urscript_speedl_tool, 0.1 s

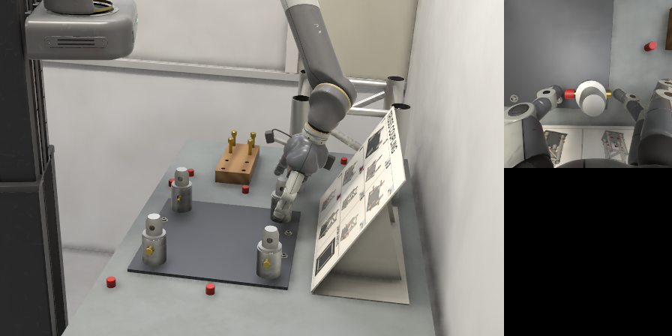R 100 718 1430, -34 94 6, 15 -1 99, 94, tips 0 -60 176, 30 120 161, 0 58 178, -30 125 157. Base. Camera 775, 2 41 91, 100 -4 0

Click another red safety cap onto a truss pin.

speedl(in_tool([0.002, -0.003, -0.015, 0.00, 0.00, 0.00]), a=5)
rq_move(96)
set_thumb([0.000, 0.000, 0.000])
set_index([0.000, -0.015, 0.013])
set_middle([0.000, 0.000, 0.000])
set_ring([0.000, 0.000, 0.000])
set_base([0.000, 0.000, 0.00])
